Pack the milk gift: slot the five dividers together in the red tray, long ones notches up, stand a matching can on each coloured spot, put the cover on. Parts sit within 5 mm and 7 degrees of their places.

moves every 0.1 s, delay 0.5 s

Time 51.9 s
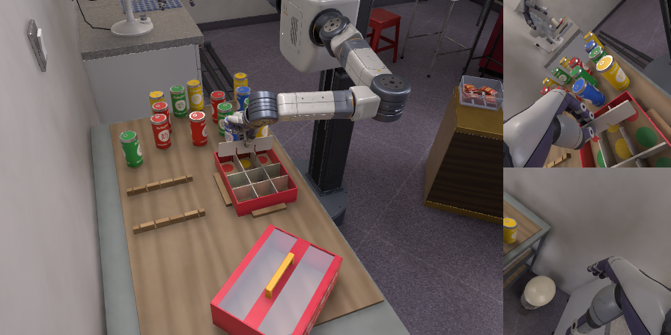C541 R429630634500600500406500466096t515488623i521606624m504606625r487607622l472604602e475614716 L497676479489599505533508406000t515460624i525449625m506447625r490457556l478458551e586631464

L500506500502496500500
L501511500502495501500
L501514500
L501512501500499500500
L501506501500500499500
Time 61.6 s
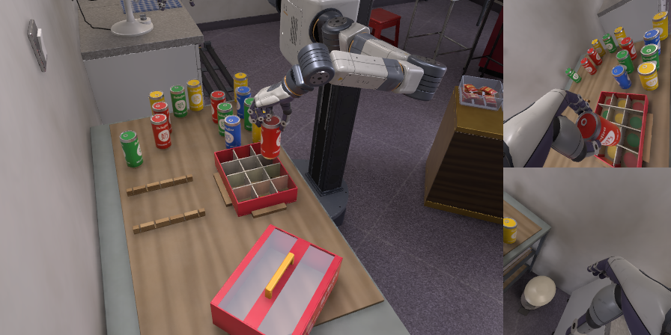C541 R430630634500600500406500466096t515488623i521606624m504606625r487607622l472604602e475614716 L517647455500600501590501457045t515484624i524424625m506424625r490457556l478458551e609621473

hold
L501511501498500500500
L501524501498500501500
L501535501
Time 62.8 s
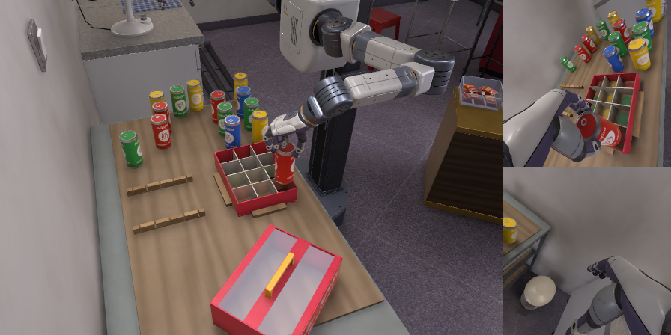C541 R429630634500600500406500466096t515488623i521606624m504606625r487607622l472604602e475614716 L522664450499600499590500457045t515484624i524424625m506424625r490457556l478458551e614619476

L500517500
L500508501
L500502501
hold
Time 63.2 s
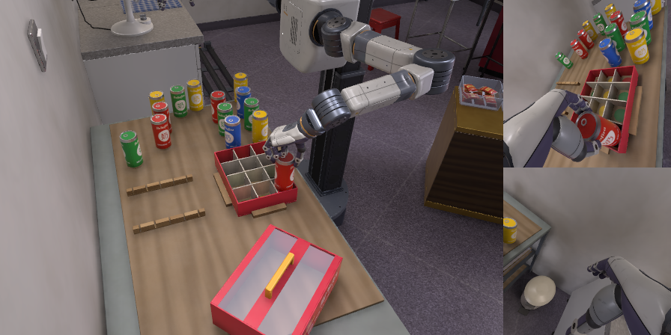C541 R430630634500600500406500466096t515488623i521606624m504606625r487607622l472604602e475614716 L522673450499600498590500457045t515484624i524424625m506424625r490457556l478458551e614619476

hold
L500500500t500490499i499505500m500505499
Lt501500500i500501500m500501500
Lt500502500i500498500m500498500
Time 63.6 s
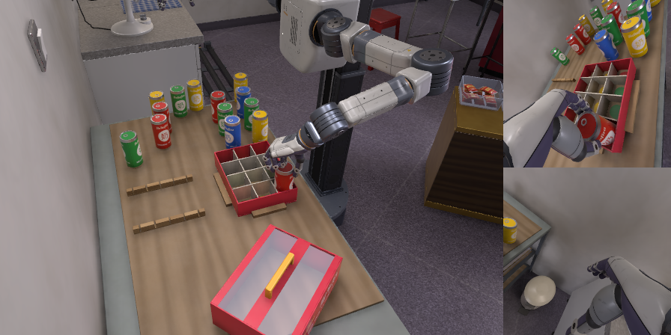C541 R429630634500600500406500466096t515488623i521606624m504606625r487607622l472604602e475614716 L522679450499600498590500456045t515484624i524424625m506424625r490457556l478458551e614619475

Lt500504500i500496500m500496500
Lt500508500i500490500m500490500r500501502l500501501
Li500492500r500503503l501503503
Lt500505500m500495500r500502506l500501504
Lt500501500i500499500r500501504l500501503
Ll500499504
Lr500499504l501501504
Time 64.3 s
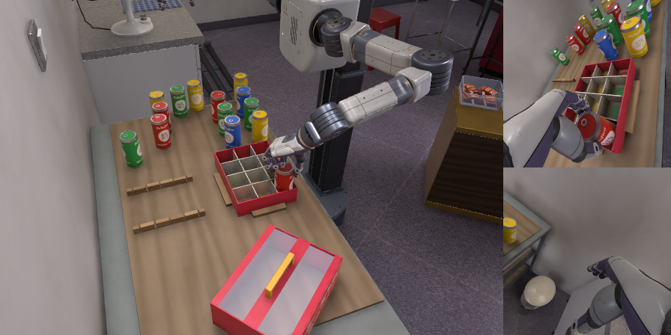C541 R429630634500600500406500466096t515488623i521606624m504606625r487607622l472604602e475614716 L522679450499600498590500456054t515488625i524419626m506419626r490457556l478458551e614619475

L500493500l501501504
L500480500
L498470508500501500500r500500502
L494466523501502500500r500501501
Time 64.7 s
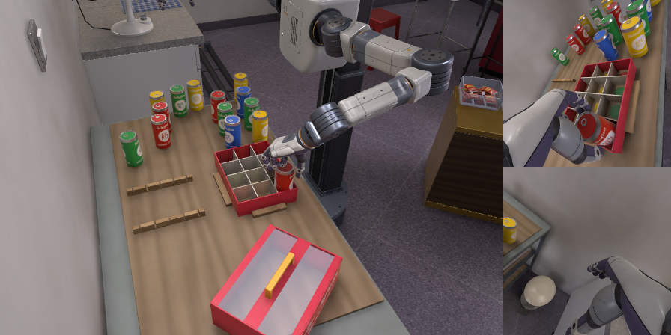C541 R429630634500600500406500466096t515488623i521606624m504606625r487607622l472604602e475614716 L522679450499600498590500456064t515493625i524414626m506414626r490460561l478460555e614619475

L491472537501503500500
L489483547500504500500
L488493552500504500500
L488498553501504500500
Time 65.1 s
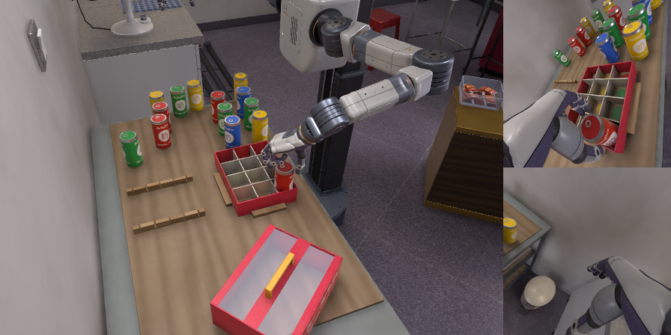C541 R429630634500600500406500466096t515488623i521606624m504606625r487607622l472604602e475614716 L522672451499600498590500456064t515493625i524414626m506414626r490459565l479461559e614619476

L488500553501503499500e496504497
L487501553501503500500
L487501553501504500500
L488502553501504500500
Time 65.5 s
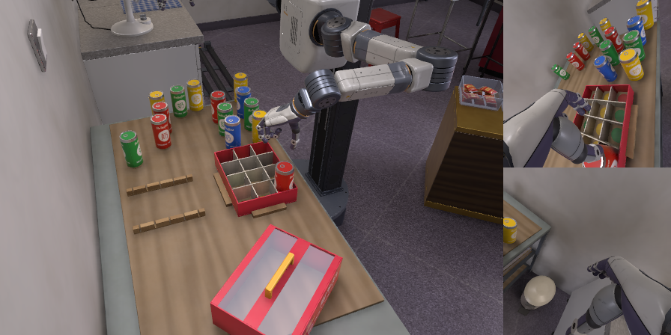C541 R430630634500600500406500466096t515488623i521606624m504606625r487607622l472604602e475614716 L518664469499600498588500452064t515493625i524414626m506414626r490460566l479461559e616617477

L488505554501504500500
L488508552501504500500
L489512545501503500500
L492516533501502500500
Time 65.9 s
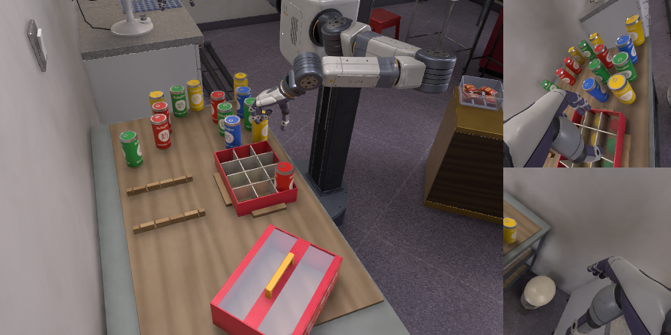C541 R430630634500600500406500466096t515488623i521606624m504606625r487607622l472604602e475614716 L513664491500600499585500448064t515493625i524414626m506414626r490460566l479461559e613619475

L496515520501502500500
L499508509
hold
hold
